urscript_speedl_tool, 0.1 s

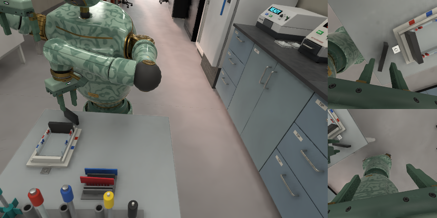R -484 282 738, 0 100 0, -98 0 22, 110. L -301 482 604, -1 100 0, -58 0 -81, 36. Base. Camera 559, 8 60 80, 99 -13 0

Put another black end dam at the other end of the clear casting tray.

speedl(in_tool([0.000, 0.000, 0.000, 0.00, 0.00, 0.00]), a=5) # right
rq_move(0) # right
speedl(in_tool([0.005, 0.000, 0.042, 0.02, 0.04, 0.01]), a=5) # left
rq_move(171) # left
set_base([0.000, 0.000, 0.00])
